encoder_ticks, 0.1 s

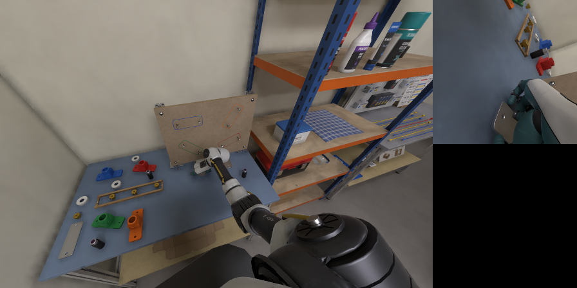R joints 27 10 67 43 -71 -90, 569 -229 822, 33 -10 -94, 26 96 0, 35, tips 15 13 111, 15 81 111, 6 44 74, -10 40 66, -21 39 60. Torso joints 434. Base. Head -30 42. Camera 66 -45 1544, 64 -37 -67, -50 -87 0
2360,2159,2814,2534,1240,1027,35,15,13,111,15,81,111,6,44,74,-10,40,66,-21,39,60,434,0,0,2048,1708,2525

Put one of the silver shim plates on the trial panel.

2360,2158,2814,2533,1240,1027,26,16,19,106,16,75,107,6,44,74,-10,40,66,-21,39,59,434,0,0,2048,1709,2525
